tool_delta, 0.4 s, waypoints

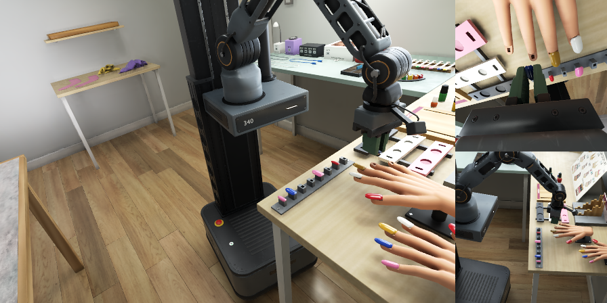R 299 374 558, 0 100 0, -91 0 -40, 11. Base. Camera 1271, -8 51 85, 99 15 0

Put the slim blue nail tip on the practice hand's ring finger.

R501502506500500500489 B500500500
